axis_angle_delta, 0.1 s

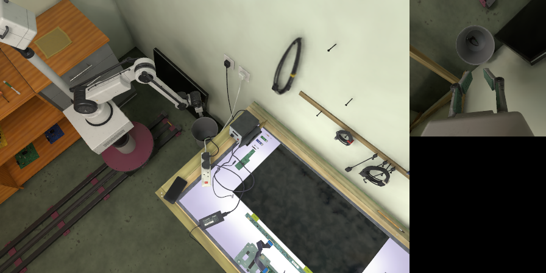R 602 -355 574, 7 -4 -100, 54 84 1, 30. Base. Camera 126 -1096 2347, 19 30 -93, 74 -67 -6

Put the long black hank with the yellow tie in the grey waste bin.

position: 0.0 0.0 7.7; rotation: -0.42 -0.91 0.00 3.5; gripper: 3.0
base: 0.0 0.0 0.0
